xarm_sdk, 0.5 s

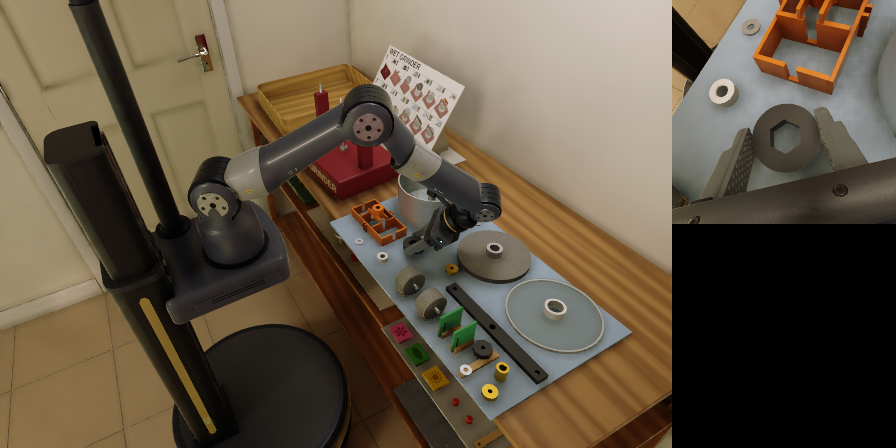R 473 -163 37, -44 52 -73, 77 64 0, 54. Base. Camera -44 -858 841, 31 70 -65, 89 -46 -7
arm.set_servo_cartesian([473.2, -163.1, 37.4, 179.8, -42.9, 130.1])
arm.set_gripper_position(419)
base.move(0.0, 0.0, 0.0)

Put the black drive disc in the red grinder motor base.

arm.set_servo_cartesian([469.4, -100.4, 117.2, 179.7, -42.9, 130.6])
arm.set_gripper_position(342)
